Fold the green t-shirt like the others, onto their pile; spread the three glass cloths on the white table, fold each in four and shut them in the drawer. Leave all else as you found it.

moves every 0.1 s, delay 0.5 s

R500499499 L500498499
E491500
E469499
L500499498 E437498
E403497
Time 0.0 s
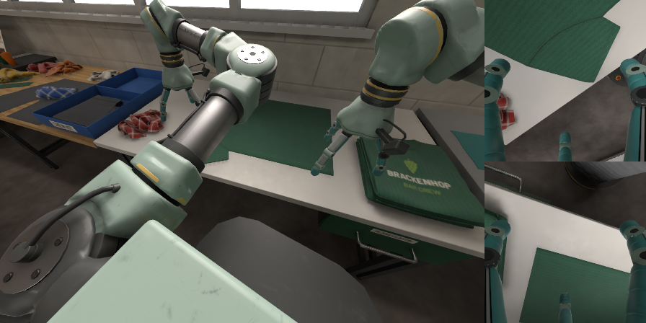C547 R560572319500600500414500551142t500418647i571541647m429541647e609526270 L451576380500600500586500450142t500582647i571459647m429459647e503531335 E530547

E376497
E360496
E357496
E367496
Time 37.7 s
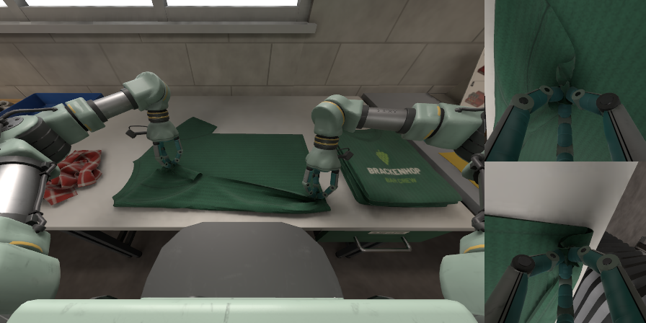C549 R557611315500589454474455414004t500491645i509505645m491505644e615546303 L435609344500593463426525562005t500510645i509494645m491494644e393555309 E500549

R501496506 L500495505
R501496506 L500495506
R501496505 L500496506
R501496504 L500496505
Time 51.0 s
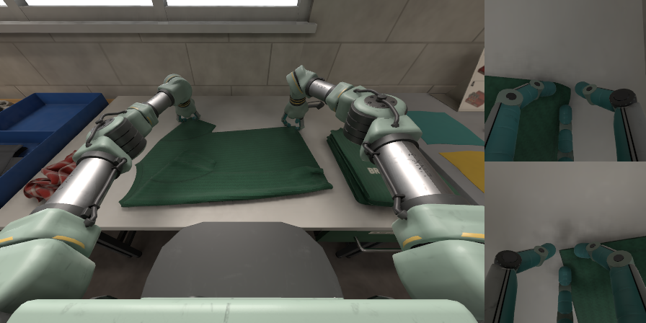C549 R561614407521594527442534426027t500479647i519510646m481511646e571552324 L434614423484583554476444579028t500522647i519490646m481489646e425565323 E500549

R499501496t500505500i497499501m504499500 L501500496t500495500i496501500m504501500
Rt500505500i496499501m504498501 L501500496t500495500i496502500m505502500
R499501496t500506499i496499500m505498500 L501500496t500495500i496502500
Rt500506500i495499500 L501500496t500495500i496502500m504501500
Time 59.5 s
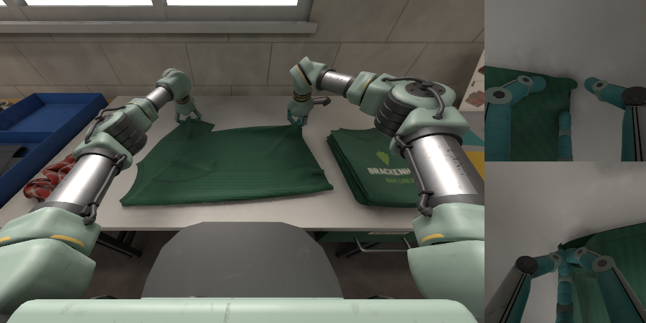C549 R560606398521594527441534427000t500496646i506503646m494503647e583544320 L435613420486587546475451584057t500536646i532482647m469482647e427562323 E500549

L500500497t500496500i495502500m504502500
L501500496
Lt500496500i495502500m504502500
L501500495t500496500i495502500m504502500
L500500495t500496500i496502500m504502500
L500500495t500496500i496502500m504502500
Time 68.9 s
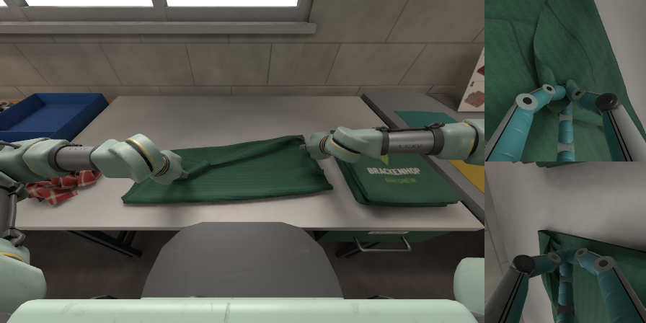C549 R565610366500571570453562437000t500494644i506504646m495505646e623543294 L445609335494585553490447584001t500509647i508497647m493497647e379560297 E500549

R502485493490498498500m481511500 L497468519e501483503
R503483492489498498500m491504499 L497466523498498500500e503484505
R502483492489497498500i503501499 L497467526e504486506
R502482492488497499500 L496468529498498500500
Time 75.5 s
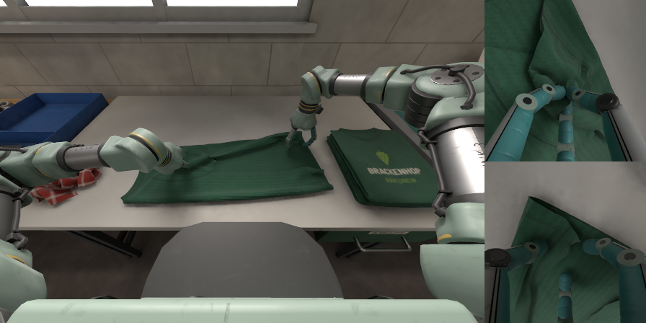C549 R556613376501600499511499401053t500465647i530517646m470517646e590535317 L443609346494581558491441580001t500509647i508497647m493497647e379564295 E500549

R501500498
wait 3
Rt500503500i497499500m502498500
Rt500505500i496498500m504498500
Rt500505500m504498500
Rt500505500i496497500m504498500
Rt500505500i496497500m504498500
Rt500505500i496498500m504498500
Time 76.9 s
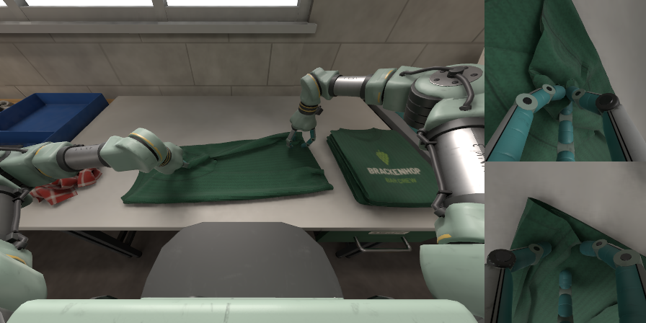C549 R556614376501600500511499401042t500472647i525515646m475515646e590536317 L443609346494581558491441580001t500509647i508497647m493497647e379564295 E500549

Rt500505500i496498500m504497500
Rt500505500i496497500m504498500
Rt500505500i496497500m504498500
Rt500505500i496497500m504498500
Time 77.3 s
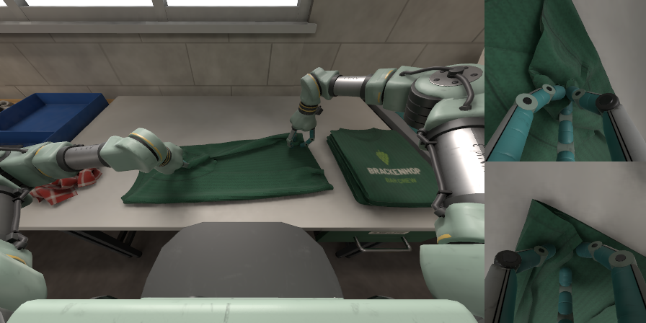C549 R556614376501600499511499401031t500478647i521512646m479512646e590536317 L443609346494581558491441580001t500509647i508497647m493497647e379564295 E500549

Rt500505500i496498500m504498500
Rt500506500i496498500m504497500
Rt500506500i495498500m504497500
Rt500506500i495497500m504497500
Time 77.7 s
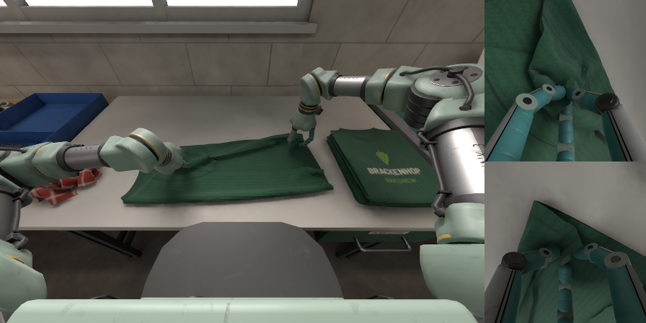C549 R556614376501600499511499401020t500484647i516509647m484509646e590536317 L443609346494581558491441580001t500509647i508497647m493497647e379564295 E500549

Rt500506500i495497500m505497500
Rt500507499i495496499m505497499
Rt500503498i494496499m506496499
Ri493495499m506495499
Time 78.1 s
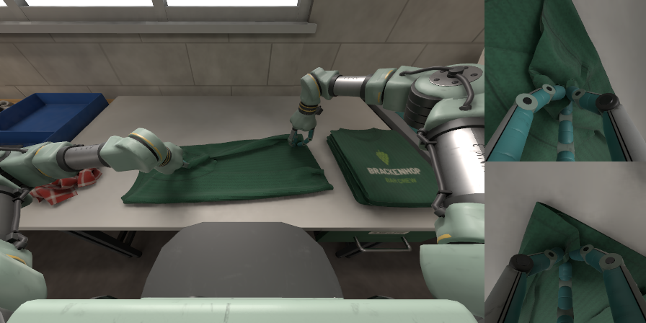C549 R556614376501600499511499401009t500490647i512507647m488507647e590536317 L443609346494581558491441580001t500509647i508497647m493497647e379564295 E500549

Ri497497498m507495499
Rt500510495i490493493m509494494
Rt500524487i474485480m525486480
Rt500534476i463478464m536479463
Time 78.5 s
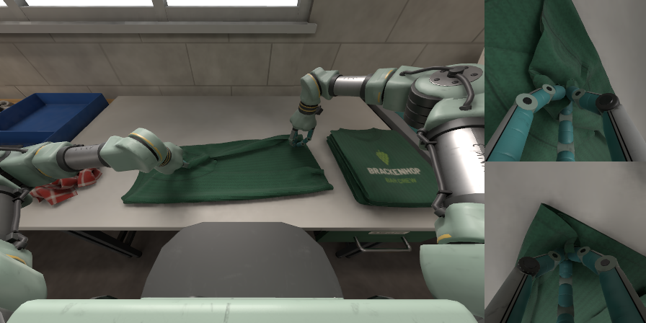C549 R556614376501600500511500401004t500493649i509507648m491507648e590536317 L443609346494581558491441580001t500509647i508497647m493497647e379564295 E500549

Rt500537471i460475456m539476456
Rt500536472m539476457
R501499498i460475457
R501499497
hold
R500499497
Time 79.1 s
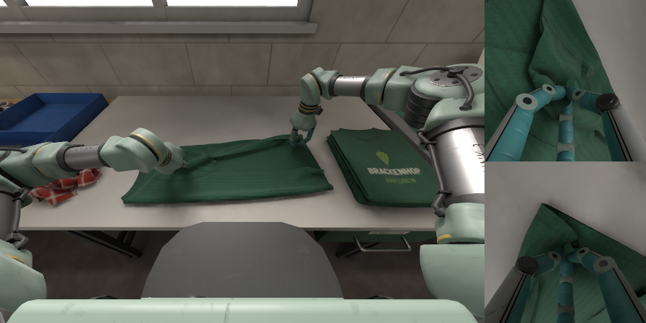C549 R556614376501600500511499401001t500493648i507507648m494506648e590536317 L443609346494581558491441580001t500509647i508497647m493497647e379564295 E500549

R500499497
R500499497
R500499497
R500499497
hold
R501499497
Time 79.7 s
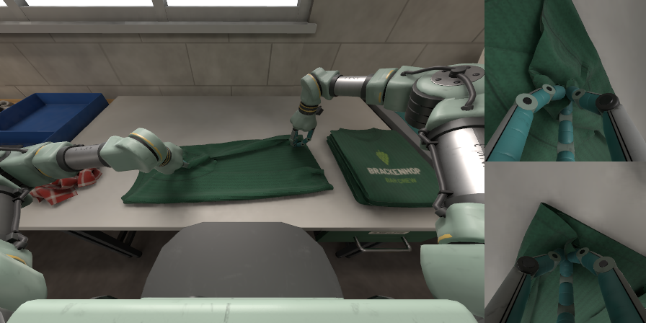C549 R556614376501600500511499401001t500493648i507507648m494506648e590536317 L443609346494581558491441580001t500509647i508497647m493497647e379564295 E500549

R501499497
hold
hold
hold
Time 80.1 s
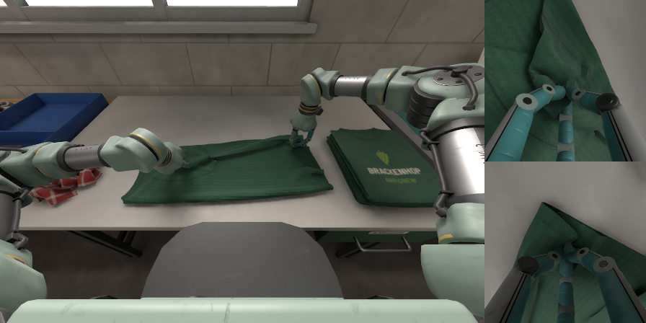C549 R556614375501600500511499401001t500493648i507507648m494506648e591535317 L443609346494581558491441580001t500509647i508497647m493497647e379564295 E500549

hold
hold
hold
hold
hold
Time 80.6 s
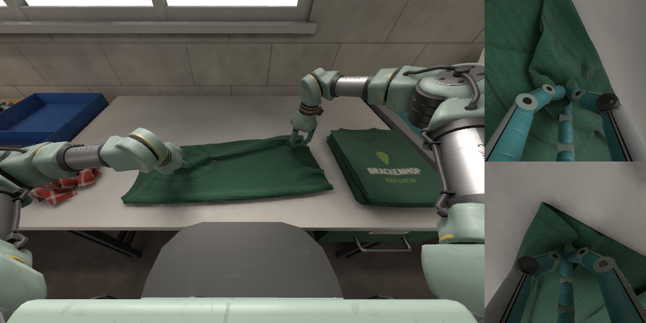C549 R556614375501600500511499401001t500493648i507507648m494506648e591535317 L443609346494581558491441580001t500509647i508497647m493497647e379564295 E500549

hold
R500497498
R501494497
R501489497
R502486496
R502483496
R502483496
R501484496
R501488496
R501492497
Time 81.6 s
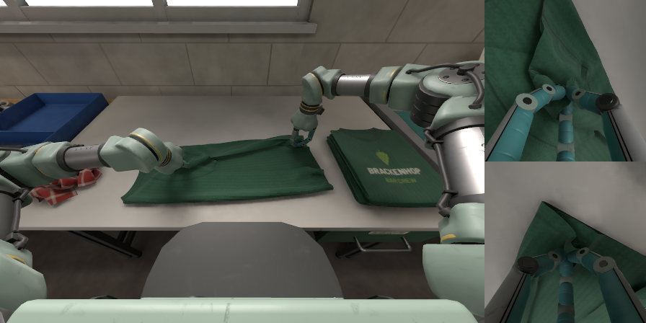C549 R556612374501600500511499401001t500493648i507507648m494506648e591534316 L443609346494581558491441580001t500509647i508497647m493497647e379564295 E500549

hold
hold
R500498499
hold
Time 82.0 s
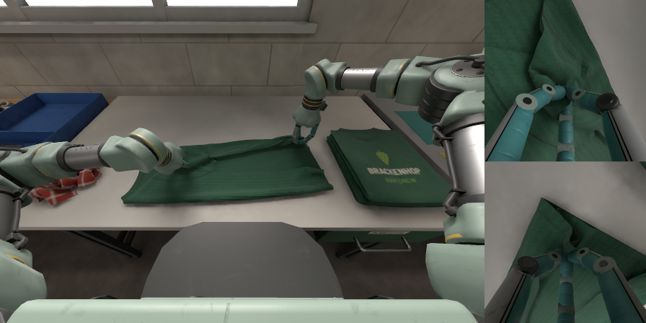C549 R557607373501600500511500401001t500493648i507507648m494506648e593531315 L443609346494581558491441580001t500509647i508497647m493497647e379564295 E500549

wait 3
R501498496
R501498492
R503498487
R504498483
R505498481
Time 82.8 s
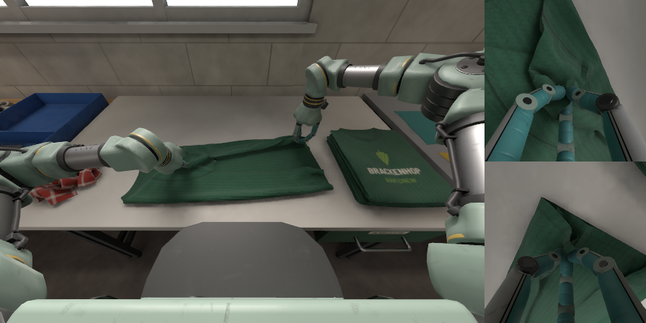C549 R557606373501600499511499401001t500493648i507507648m494506648e593530315 L443609346494581558491441580001t500509647i508497647m493497647e379564295 E500549

R504499480
R504502481
R504505482
R504509484
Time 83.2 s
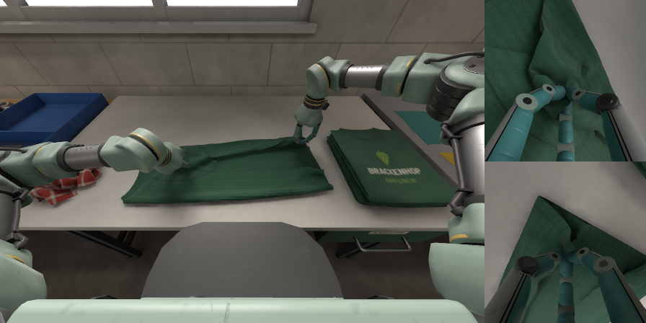C549 R557606371501600500511500401001t500493648i507507648m494506648e594530314 L443609346494581558491441580001t500509647i508497647m493497647e379564295 E500549

R504512486
R503512488
R503510491
hold
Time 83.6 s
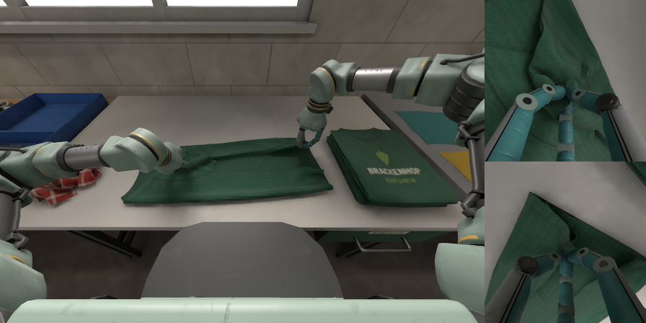C549 R559606365501600500511500401001t500493648i507507648m494506648e599529311 L443609346494581558491441580001t500509647i508497647m493497647e379564295 E500549

hold
R500500498
hold
hold
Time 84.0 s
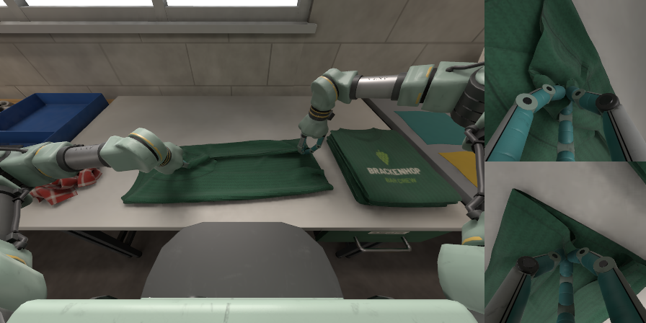C549 R560610361501600499511499401001t500493648i507507648m494506648e602530309 L443609346494581558491441580001t500509647i508497647m493497647e379564295 E500549

hold
Rt500531476i464477463m534478464 Lt500470478i464519465m535519465
Rt500509491i485489485m514490485 L500499498t500491491i484508486m515507485
Rt500481498i513505497m486506497 L500499496t500517499i512492498m487491498
Rt500475499i524512499m476512499 L500499495t500526500i523486500m476485500
R500498498t500469501i527515501m472515502 L500498495t500529502i526483502m474483501
R500498497t500483501i518510502m482510502 L500498495t500515501i518489502m482489502
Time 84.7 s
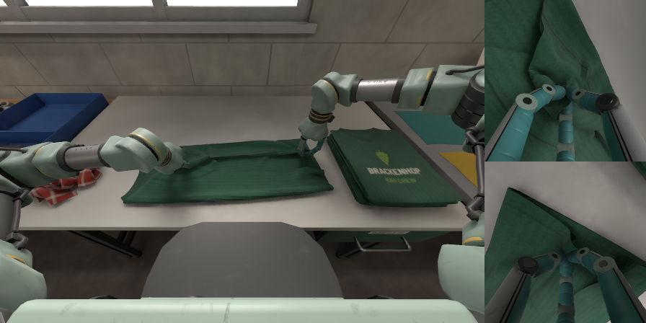C549 R560612360501600499511499401001t500493648i507507648m494506648e603531309 L443609346494581558491441580001t500509647i508497647m493497647e379564295 E500549

R500498496t500494501i506503501m493504501 L501497495t500504500i506496500m494496500
R500498496m499500500 L501498495
R500498496t500501500m501499500 L501498495m501501500
L500498495t500499500
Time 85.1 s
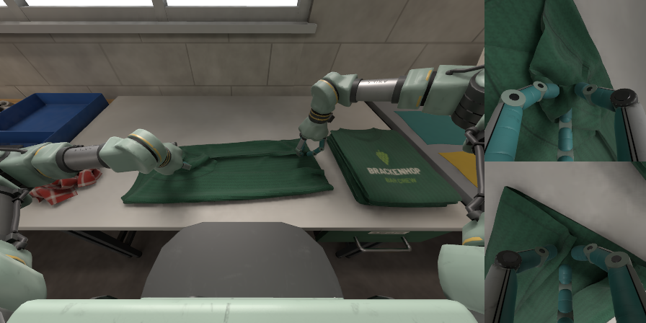C549 R560612360501600499511499401033t500474646i521512645m480512645e603531309 L443609345494581558491441580035t500528646i521488646m479488646e378564295 E500549

R501498496 L500497495
L500497495
R500498496 L500497495
R500498497 L501498496
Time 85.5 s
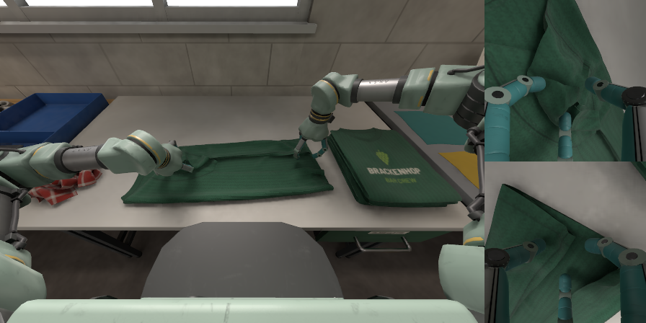C549 R560611359501600499511499401058t500463647i532518647m468519646e604531309 L443609344494581558491441580058t500537646i532482646m468481646e378564295 E500549

hold
hold
hold
hold
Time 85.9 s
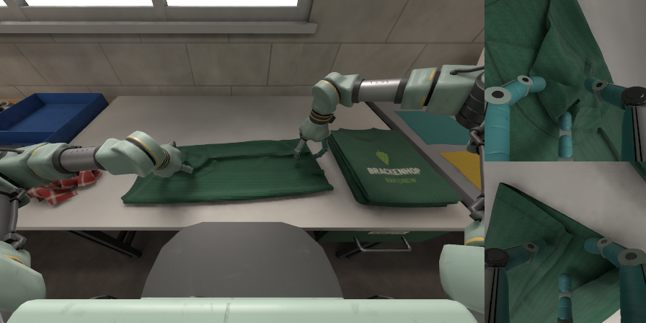C549 R560611359501600499511499401057t500464646i531518647m469518646e604531308 L443609342494581558491441580057t500536646i532482646m469482646e378564295 E500549

hold
R500495498 L500496494497500500500
R500491498 L500492488493500499500
R500484497 L501487483488500499500
R500479496 L502482481483500498500
R500475494 L503478485481499498500
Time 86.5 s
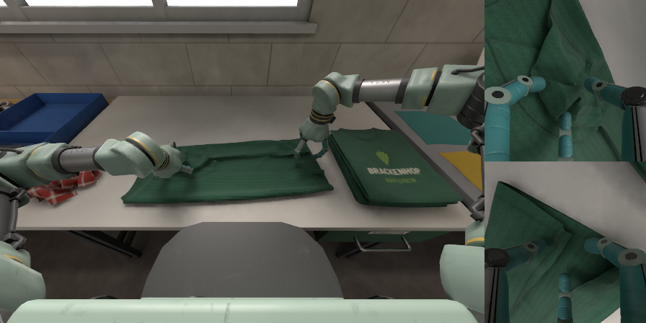C549 R560611358501600499511499401057t500464646i531518647m469518646e604530308 L443609342494581558491441580057t500536646i532482646m469482646e378563295 E500549

R500474492 L506475490479498497500
R501476487 L510475496480495497500
R503478482 L514475501481492496500
R505480473 L520475506482490496500
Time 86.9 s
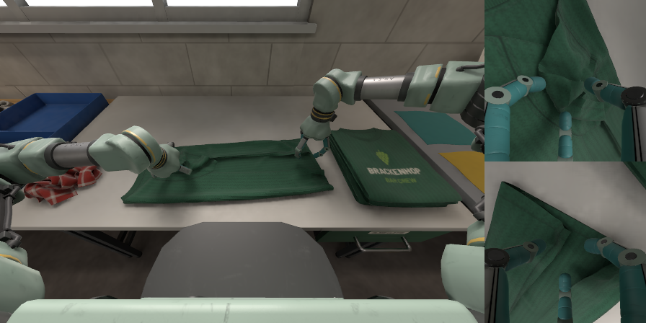C549 R560608358501600499511499401057t500464646i531518647m469518646e605529307 L443607338494586551490448585057t500536646i532482646m469482646e378560295 E500549

R506480466e516485480 L526474509483488496500
R507480459 L531474512483488496500
R507481456 L533474514485489496500
R507483460 L530478514487491497500
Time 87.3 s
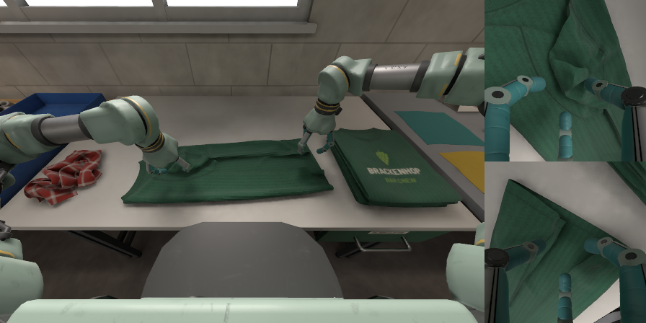C549 R560600354501600500511499401057t500464646i531518647m469518646e607524304 L446599335496596528485471595057t500536646i532482646m469482646e381548299 E500549

R505487468 L524482512490493498500
R503491480 L515489507
L507494503497498499500
hold
